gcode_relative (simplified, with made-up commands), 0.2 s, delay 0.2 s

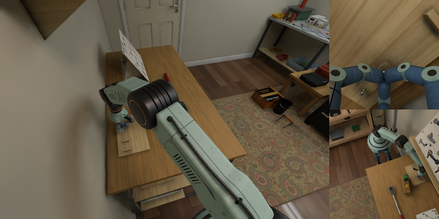R 572 288 22, 0 -1 -100, -25 97 -1, 3, tips 0 -9 132, 9 4 132, -8 5 132. Base. Head -16 48. Camera 46 189 702, 64 -18 -74, -27 -96 0

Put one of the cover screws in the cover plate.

G91 G1 X-13.7 Y-15.3 Z23.8 A0.0 B0.0 C0.0 S0.0
